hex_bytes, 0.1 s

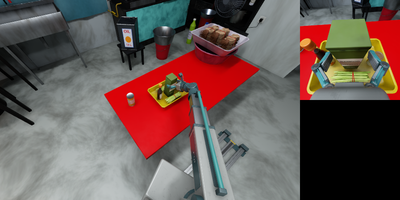R 190 765 733, -49 50 71, 82 0 57, 96. Base. Camera 926, 0 81 59, 100 0 0

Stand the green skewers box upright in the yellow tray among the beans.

7FA8036F381A7FF7F4005800800800
